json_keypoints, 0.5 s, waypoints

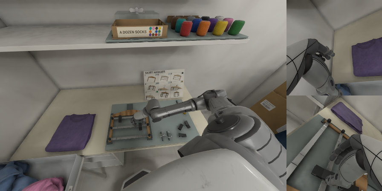R 466 -184 826, 0 0 -100, 41 91 0, 38, tips 14 22 135, 26 77 136, 7 76 135, -11 43 71. L 498 450 1170, 0 0 -100, -100 0 0, 104, tips 9 10 133, 25 -112 135, 6 -113 135, -11 -113 131. Base. Head -29 46. Camera 127 -37 1533, 61 -33 -72, -48 -88 0
{"right": {"points": [465.8, -183.3, 945.6, 453.9, -210.3, 825.7, 477.7, -157.2, 825.5], "thumb": [13.8, 22.3, 135.4], "index": [26.1, 76.8, 135.6], "middle": [7.2, 76.5, 135.1], "ring": [-10.6, 43.4, 71.1]}, "left": {"points": [498.2, 450.0, 1290.4, 435.9, 449.8, 1170.7, 559.6, 449.8, 1170.2], "thumb": [8.8, 9.9, 133.1], "index": [24.9, -112.5, 134.8], "middle": [6.5, -112.6, 135.3], "ring": [-11.4, -113.3, 131.3]}, "base": [0.0, 0.0, 0.000], "head": [-0.499, 0.798]}

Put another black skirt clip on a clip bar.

{"right": {"points": [366.2, -302.5, 950.8, 369.1, -330.4, 830.8, 363.3, -274.8, 830.7], "thumb": [14.0, 24.2, 134.8], "index": [26.1, 76.4, 135.6], "middle": [7.2, 76.5, 135.0], "ring": [-10.6, 44.0, 70.7]}, "left": {"points": [496.1, 449.2, 1291.5, 433.9, 449.1, 1171.6, 557.6, 449.1, 1171.3]}, "base": [-0.1, -0.1, 0.000]}
